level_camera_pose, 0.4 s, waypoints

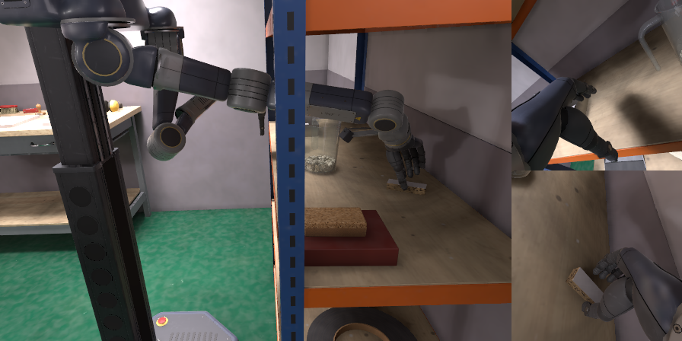R 361 344 785, 30 95 -7, 42 -7 90, 51, tips 15 14 125, 21 80 126, 4 80 126, -13 80 122, -27 82 109. L 61 287 1176, 33 94 8, -91 34 -22, 96, tips 15 12 123, 21 -106 124, 4 -106 125, -13 -107 122, -28 -104 102. Camera 376, -2 36 93, 100 5 0
R590586446530595493542493590051t500500500i500500500m500500500r500500500l500500500 L515572544533594508409534478096t500500500i500500500m500500500r500500500l500500500

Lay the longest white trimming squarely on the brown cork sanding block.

R590590446530595493542493590047t500501500i500497499m500498499r500498500l500499500 L515572544533594508408534478096
